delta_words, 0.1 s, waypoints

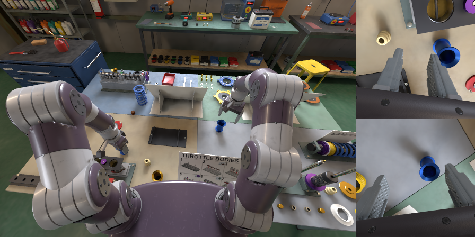R 278 596 473, 0 100 -1, -82 1 58, 84. L -285 647 305, -1 100 0, -90 0 45, 38. Base. Head 0 52. Camera 1604, 0 79 61, 100 0 0

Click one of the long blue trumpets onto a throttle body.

R right 6 down 42 away 29 cw 4 L near 1 cw 1 B500500500 E501500
